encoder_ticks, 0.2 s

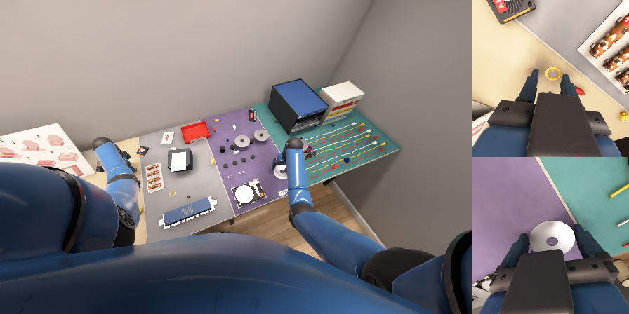R joints -2 20 75 0 -95 -2, 558 -196 12, 0 0 -100, 8 -100 0, 93. L joints 52 38 47 0 -85 -85, 430 662 25, 0 0 -100, -55 -84 0, 46. Torso joints 730. Base. Camera 98 10 821, 52 7 -85, 14 -99 0
2022,2275,2899,2048,970,2025,93,2638,2481,2586,2048,1080,1079,46,730,0,0,2048

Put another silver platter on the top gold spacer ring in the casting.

2022,2274,2920,2048,951,2026,84,2635,2477,2585,2046,1083,1085,46,730,0,0,2048
